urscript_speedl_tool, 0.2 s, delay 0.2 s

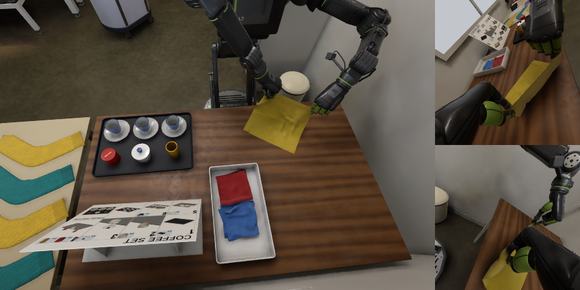R 229 685 589, 0 100 -1, 99 0 -11, 0, tips 6 47 122, 18 46 124, 6 45 63, -10 43 56, -22 41 51. L 406 666 490, 0 100 1, 76 -1 64, 0, tips 18 -42 125, 16 -53 126, 6 -45 63, -10 -43 56, -22 -42 51. Base. Camera 802, 1 90 44, 100 -1 0

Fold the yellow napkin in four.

speedl(in_tool([-0.005, -0.001, 0.007, 0.00, 0.00, 0.00]), a=5) # right
rq_move(255) # right
set_thumb([0.000, 0.000, 0.000]) # right
set_index([0.000, 0.000, 0.000]) # right
set_middle([0.000, 0.000, 0.000]) # right
set_ring([0.000, 0.000, 0.000]) # right
set_little([0.000, 0.000, 0.000]) # right
speedl(in_tool([-0.002, -0.004, 0.004, 0.00, 0.00, 0.00]), a=5) # left
rq_move(255) # left
set_thumb([0.000, 0.000, 0.000]) # left
set_index([0.000, 0.000, 0.000]) # left
set_middle([0.000, 0.000, 0.000]) # left
set_ring([0.000, 0.000, 0.000]) # left
set_little([0.000, 0.000, 0.000]) # left
set_base([0.000, 0.000, 0.00])
